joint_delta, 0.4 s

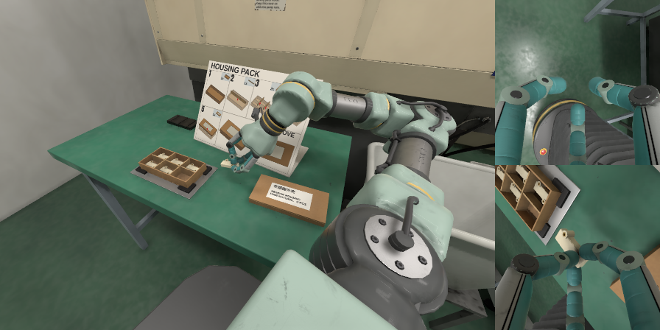R joints 98 93 -81 138 -111 82 1, 375 -344 93, 49 28 -83, -78 -29 -55, 8, tips 0 -7 142, 14 3 145, -15 4 146. L joints 92 81 -81 133 -118 79 -14, 431 310 70, 47 -27 -84, 58 -63 52, 31, tips 0 23 146, 20 -12 147, -20 -12 146. Torso joints 246. Base. Head -48 41. Camera 79 -63 440, 50 -56 -66, -74 -67 0

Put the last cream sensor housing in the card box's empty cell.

R482261450413360492669492t500504498i484497492m517494491 L499502500502500498501499t500500500i500500500m501501500 T501 B500500500 E500500
